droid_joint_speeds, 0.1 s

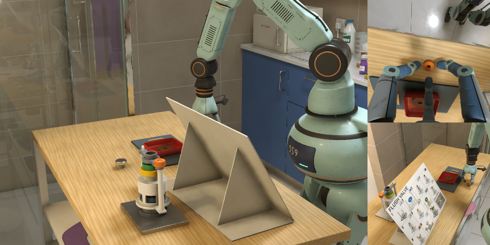R joints 46 37 120 11 20 -125, 283 -305 39, 0 0 -100, 35 94 0, 39, tips 0 -27 147, 24 14 147, -23 14 147. Torso joints 312. Base. Camera 1096 1405 695, -37 -88 -30, -92 40 -2

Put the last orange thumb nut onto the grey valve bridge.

[-0.03, 0.12, -0.01, 0.06, -0.11, -0.03, 0.80, 0.000, 0.011, 0.000, 0.000, 0.000, 0.000, 0.000, 0.000, 0.000, 0.000, 0.000, 0.000, 0.00]
